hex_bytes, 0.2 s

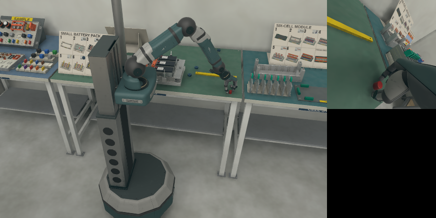R 425 1088 1537, 5 99 -10, 89 0 45, 18, tips 15 24 124, 15 70 125, 7 44 74. Base. Camera 1947, -1 63 78, 100 1 0

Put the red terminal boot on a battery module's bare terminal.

802804805800800800E8C7FF8218008017AF800800800800800800800
